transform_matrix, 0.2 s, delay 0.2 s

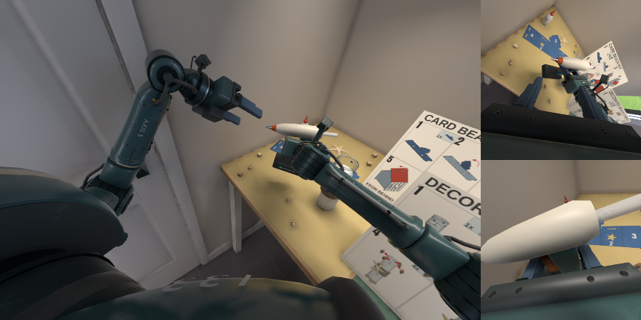R 611 78 186, 86 22 -46, 17 -98 -13, 54. L 491 210 315, 59 -51 -62, -13 -83 55, 66. Base. Camera 104 36 566, 65 32 -69, 44 -90 0
right matrix: 0.482 0.174 0.859 0.611 -0.034 -0.976 0.217 0.078 0.876 -0.134 -0.464 0.186; gripper: 0.054
left matrix: 0.795 -0.132 0.592 0.491 0.243 -0.825 -0.510 0.210 0.556 0.549 -0.624 0.315; gripper: 0.066
base: 0.000 0.000 0.000

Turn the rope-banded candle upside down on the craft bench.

right matrix: 0.605 0.132 0.785 0.563 -0.036 -0.981 0.192 0.031 0.796 -0.144 -0.588 0.264; gripper: 0.051
